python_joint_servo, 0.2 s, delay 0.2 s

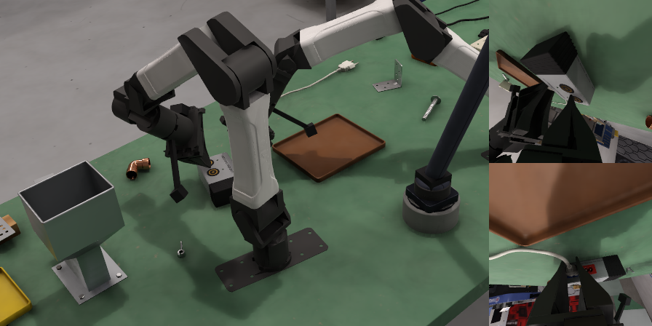R joints 60 51 58 37 75 -21, 322 212 17, 4 58 -81, -100 8 1, 19. L joints -22 0 125 52 46 -61, 318 306 53, 28 -63 -72, 70 65 -30, 0. Camera -705 630 828, 75 -30 -59, -44 -89 -11
right.servo_j([1.048, 0.896, 1.021, 0.651, 1.313, -0.360])
right.gripper.move(0.019)
left.servo_j([-0.377, -0.005, 2.188, 0.914, 0.810, -1.062])
left.gripper.move(0.000)

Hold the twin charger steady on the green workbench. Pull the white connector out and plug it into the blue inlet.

right.servo_j([1.046, 0.941, 0.949, 0.685, 1.320, -0.368])
right.gripper.move(0.009)
left.servo_j([-0.377, -0.005, 2.188, 0.913, 0.810, -1.060])
